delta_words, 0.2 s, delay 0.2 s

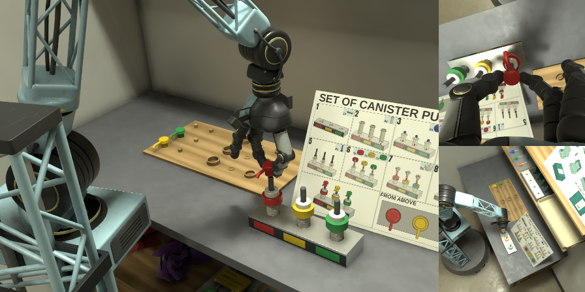R 55 610 1021, -1 100 1, -54 -2 84, 25, tips 0 -25 175, 30 98 175, 0 23 178, -30 95 176. Camera 1637, -5 48 88, 100 10 0

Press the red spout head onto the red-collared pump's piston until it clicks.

R down 16 tipaway 0 close 15t500523491i500500500m500463483r500499500
